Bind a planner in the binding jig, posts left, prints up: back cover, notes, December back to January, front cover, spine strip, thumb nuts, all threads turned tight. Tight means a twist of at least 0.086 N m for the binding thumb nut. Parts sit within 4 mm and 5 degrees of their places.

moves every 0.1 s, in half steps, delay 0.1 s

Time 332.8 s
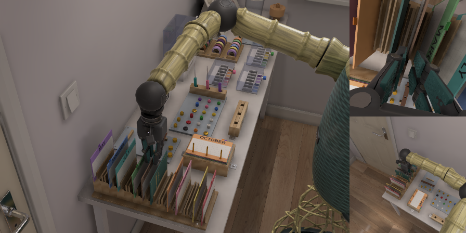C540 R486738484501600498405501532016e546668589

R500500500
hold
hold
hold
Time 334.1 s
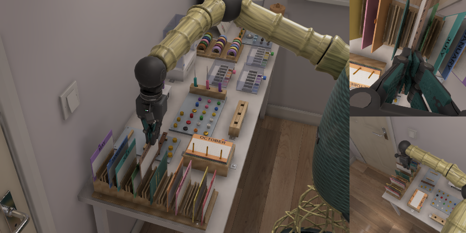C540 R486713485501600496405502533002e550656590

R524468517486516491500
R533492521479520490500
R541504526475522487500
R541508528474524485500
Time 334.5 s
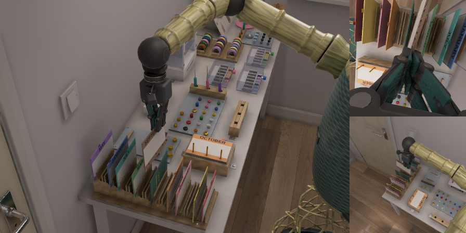C540 R492707489505599484411512543002e555658602

R541512526474524485500e532546573
R540514524475524487500e537550574
R541512526475524487500e540546571
R541512526475524487500e544546570
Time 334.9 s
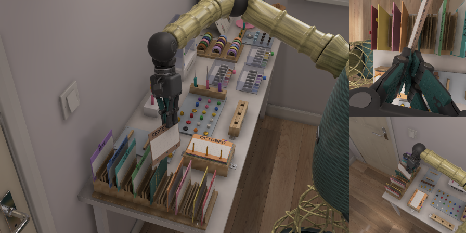C540 R501710495510593464422529555002e563667617

R541514526474524485500
R541516526474524485500
R541516526475524487500
R541518526475524487500
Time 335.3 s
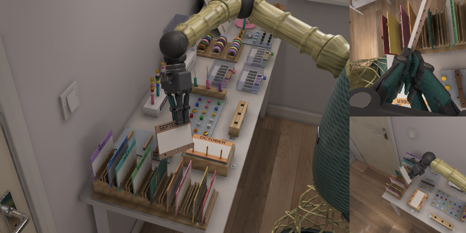C540 R510713500510583445436547560002e574677632

R541520526475524487500e563552562
R541522526475524487500e566552559
R539524526475524487500e570550556
R539524526475524487500e573550553
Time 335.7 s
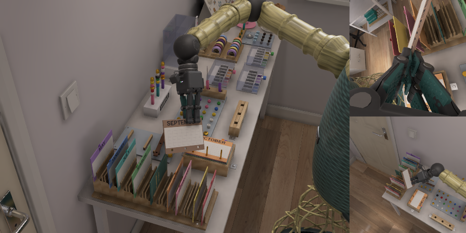C540 R518718506505571430452564560002e589687645

R541526526474524485500e577550551
R541528526474524485500
R539532526475524487500
R539532526477524487500
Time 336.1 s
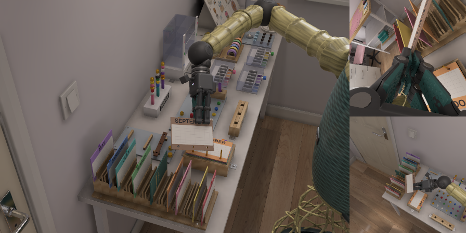C540 R527724512498556417470579554002e606697655

R539534526477524487500
R539532526475524487500
R539534528475524487500
R541534528475524489500e591546521
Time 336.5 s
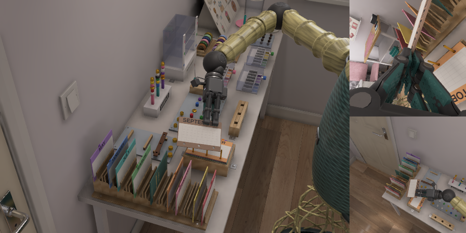C540 R536731518486540410487590542002e624705662

R539534526477524489500
R536532525477522489500
R529526520479518490500
R524520515484514491500
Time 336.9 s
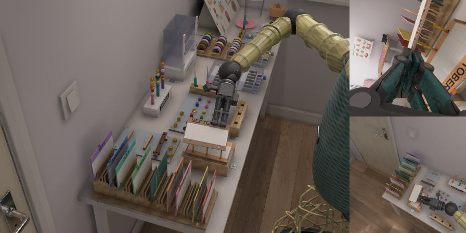C540 R544738523473526407501596527002e642712665

R517514511490510494500
R509508504495506497500
R504504501
hold
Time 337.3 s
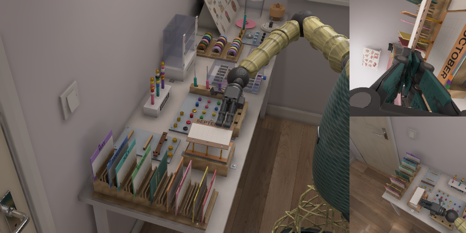C540 R547741525468521408506598520002e648714665

hold
hold
R501502496498504500500
R503506493498506500500
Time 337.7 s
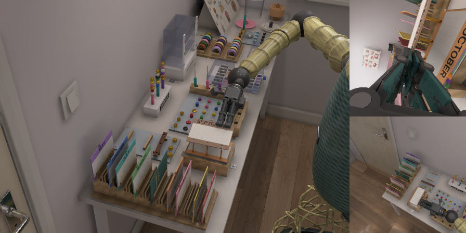C540 R547741525467521408506598520002e648714665

hold
hold
hold
R500506498
R500514498502500500500
